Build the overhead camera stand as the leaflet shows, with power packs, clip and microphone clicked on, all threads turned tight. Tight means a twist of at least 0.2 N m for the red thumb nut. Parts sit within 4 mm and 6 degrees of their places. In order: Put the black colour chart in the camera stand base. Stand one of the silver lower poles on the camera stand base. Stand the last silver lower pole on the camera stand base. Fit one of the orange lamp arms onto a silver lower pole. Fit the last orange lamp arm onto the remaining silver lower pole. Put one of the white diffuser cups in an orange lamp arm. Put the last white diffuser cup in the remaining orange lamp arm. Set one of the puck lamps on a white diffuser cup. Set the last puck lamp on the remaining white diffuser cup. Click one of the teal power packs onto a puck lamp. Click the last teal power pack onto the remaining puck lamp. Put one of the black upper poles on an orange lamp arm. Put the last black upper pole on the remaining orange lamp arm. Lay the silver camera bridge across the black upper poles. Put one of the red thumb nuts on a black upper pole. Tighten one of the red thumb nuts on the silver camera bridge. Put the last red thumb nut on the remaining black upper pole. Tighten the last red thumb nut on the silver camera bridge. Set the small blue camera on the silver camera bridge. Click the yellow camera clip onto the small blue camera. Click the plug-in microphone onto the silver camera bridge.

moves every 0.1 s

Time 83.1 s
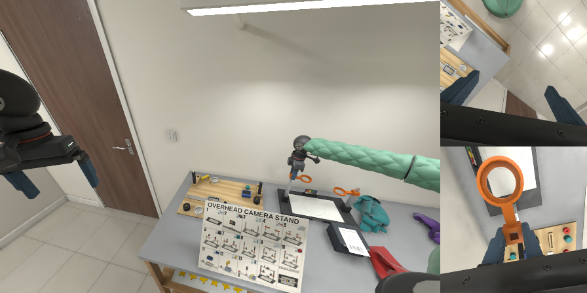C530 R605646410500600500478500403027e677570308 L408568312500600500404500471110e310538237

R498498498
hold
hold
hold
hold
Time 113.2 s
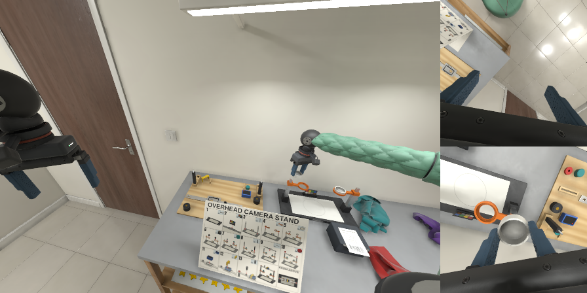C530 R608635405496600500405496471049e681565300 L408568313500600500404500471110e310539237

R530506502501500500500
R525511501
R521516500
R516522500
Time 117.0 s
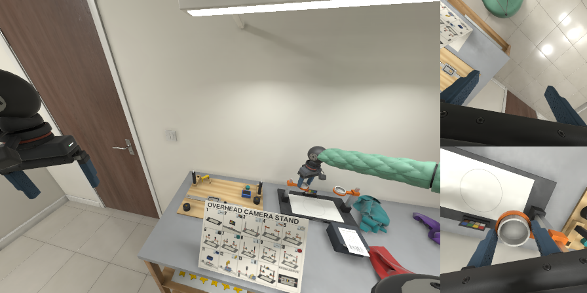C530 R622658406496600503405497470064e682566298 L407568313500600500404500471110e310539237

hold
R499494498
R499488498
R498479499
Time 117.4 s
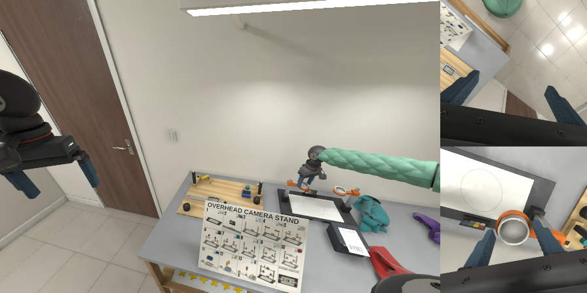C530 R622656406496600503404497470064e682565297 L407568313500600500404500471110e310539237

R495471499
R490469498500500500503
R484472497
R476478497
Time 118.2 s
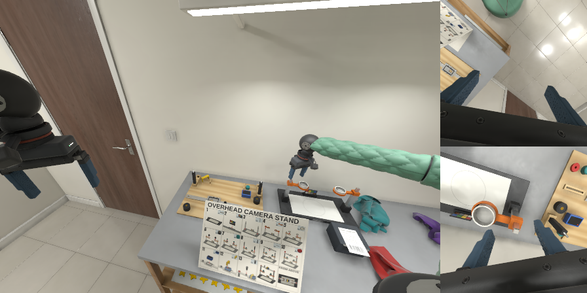C530 R604641405497600503404498471067e680567302 L407568313500600500404500471110e310539237

R449504496
R447510494
R446511495
R446512495
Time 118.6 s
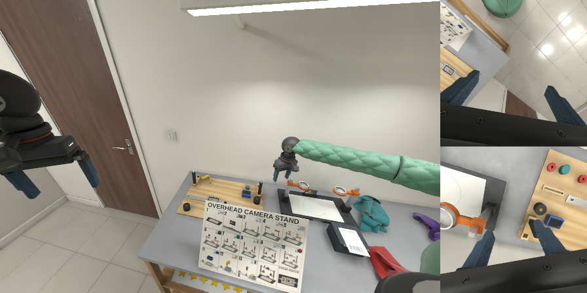C530 R582644404498600502404498471067e673575314 L408568313500600500404500471110e310538237

R445513496e473524536
R446513496
R445513495
R446513495500500499500
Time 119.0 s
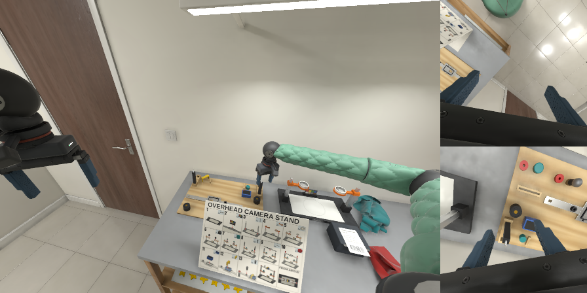C530 R560650403498600502404498471067e663584327 L408568312500600500404500471110e310538237

R446513495
R445513496
R446513496e460523532
R445513495e458520532
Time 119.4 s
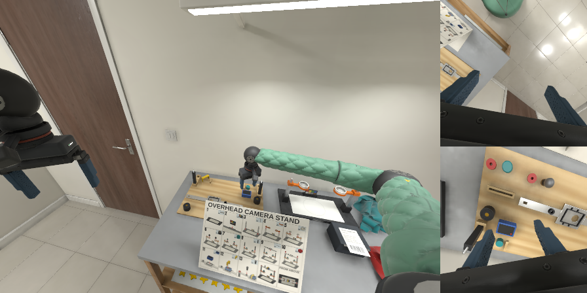C530 R537657401499600501404499471067e649594339 L408568312500600500404500471110e310538237

R446513496500500500500
R447514496
R448513496
R447513495500500500500
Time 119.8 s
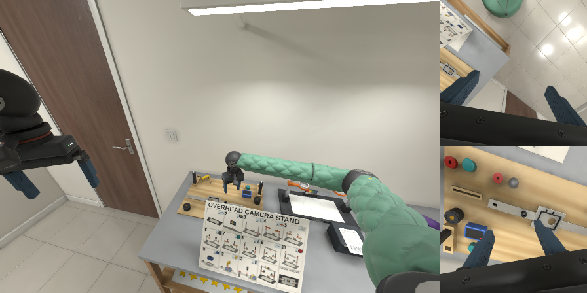C530 R515663400499600501404499471067e632603350 L408568312500600500404500471110e311538237

R446514495
R448514496e450517521
R447513496500500500500
R447512496
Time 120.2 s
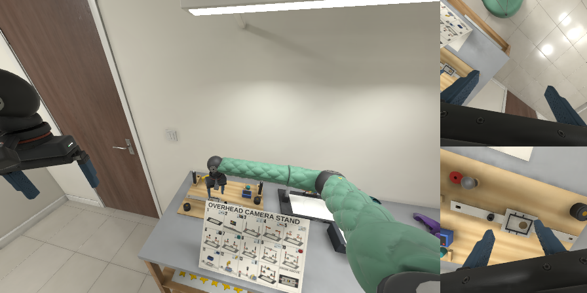C530 R492669398499600500404500471067e612610359 L408568312500600500404500471110e311538236

R449514496
R447515496500500500500
R448515496e445513511
R451514496e448511509
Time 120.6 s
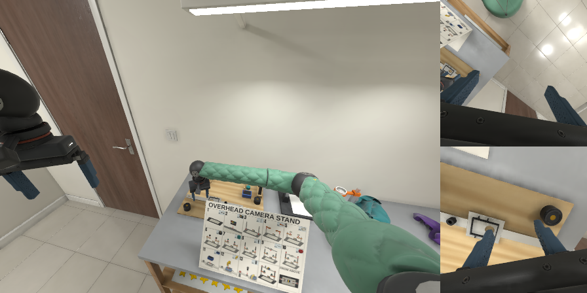C530 R470676397500600500404500471067e592617363 L408568312500600500404500471110e311538236

R456514496e453510506
R465513497
R474510498
R482509498
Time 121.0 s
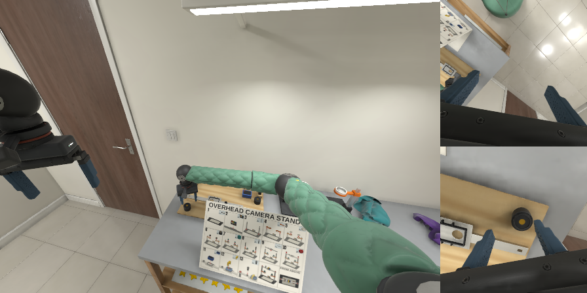C530 R454682396500600500404500471067e577620365 L409568312500600500404500471110e312538237

R489507498
R496505499
hold
hold
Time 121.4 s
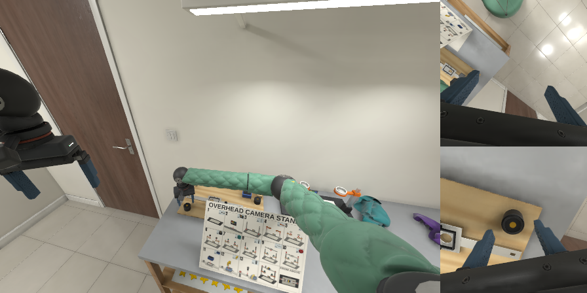C530 R451685396500600500404500471067e574622365 L409568312500600500404500471110e312538237

hold
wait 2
R503499500
hold
hold
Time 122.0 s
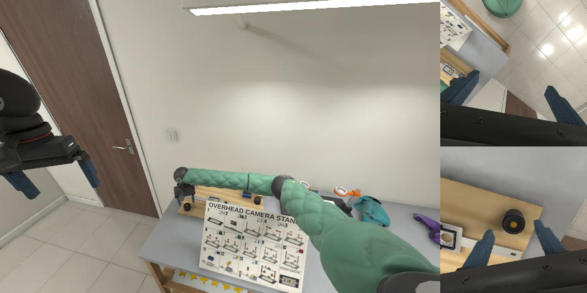C530 R451685396500600500404500471067e574622365 L409568312500600500404500471110e312538237

R501498499
hold
R501499499
R501503499
R501508499
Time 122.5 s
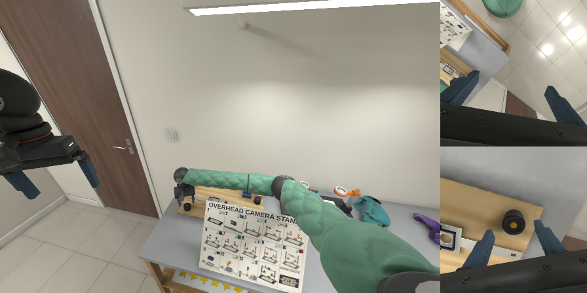C530 R451686396500600500404500471067e574622364 L409568312500600500404500471110e312538237

R501512499
R501514499500499500500
R501511498
R501506499500500500500
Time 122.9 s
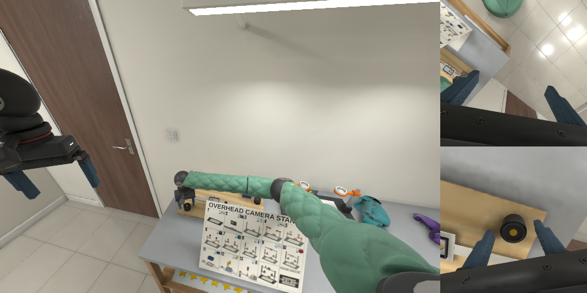C530 R451692396500600500405500470067e573624363 L409568312500600500404500471110e312538237

R501503499
hold
R502500499
R502499500500500500460
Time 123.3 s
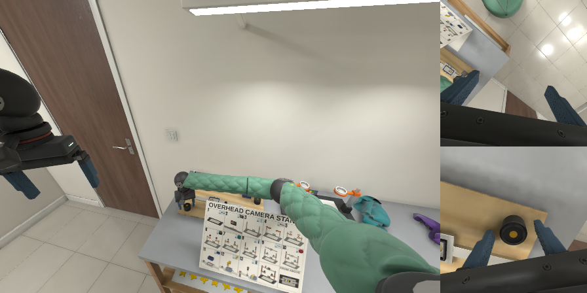C530 R451693396500600500405500470067e573625363 L409568312500600500404500471110e312538237

R501499500500500500460
R501498499500500500460
R501498499500500500460
R501498499500500500460
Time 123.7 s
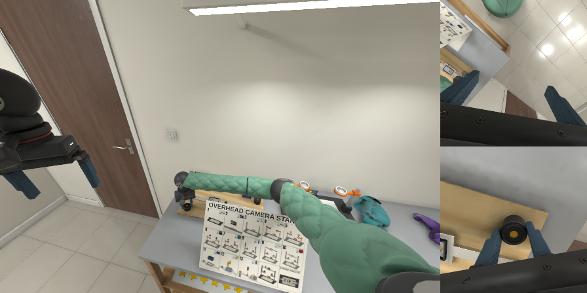C530 R451693396500600500405500470041e573625363 L409568312500600500404500471110e312538237

R501499500500500500490
R501499500500500500490
R502499499500500500490
hold
hold
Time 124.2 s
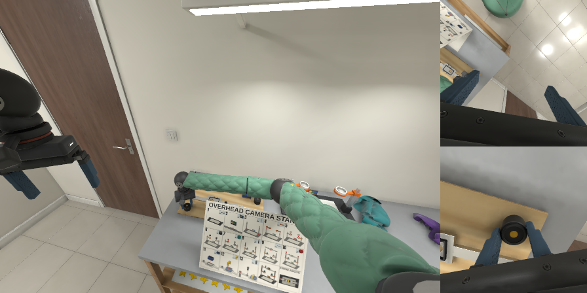C530 R451693396500600500405500470041e573625363 L409568312500600500404500471110e312538237

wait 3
R501493499
R504486499
R514480500e509491504
R527477500e521489503
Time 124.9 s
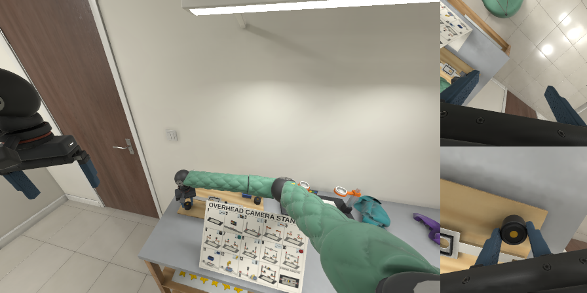C530 R453688396501600500405500470041e576623364 L409568312500600500404500471110e312538237

R540476500e533488500
R550477499e542488497
R556480499e546488494
R556482499e545488492
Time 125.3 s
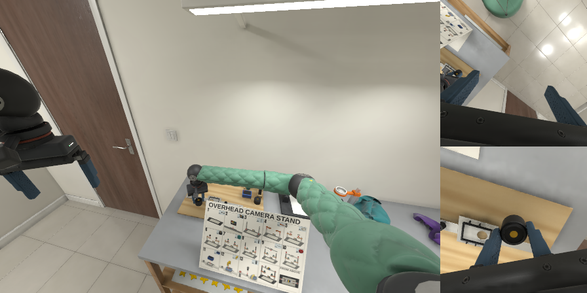C530 R472679396500600500405500470041e594617362 L409568312500600500404500471110e311538237

R555483499e544488490
R554485499e543487489
R557485499e545485487
R557484500e544484485
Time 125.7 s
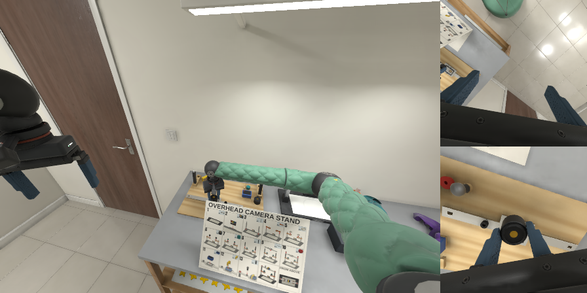C530 R495673396500600500405500470041e615611357 L408568312500600500404500471110e311538236

R558484499499500499500e543484483
R556485499e540483482
R557485500e540482480
R557485499e540481478
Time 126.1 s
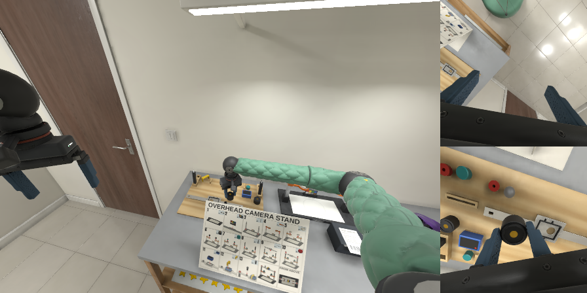C530 R518667396501600499405501470041e635603348 L408568312500600500404500471110e311538236

R556485499e538481477
R556485499500500499500e536481476
R556485499e535479475
R556485499
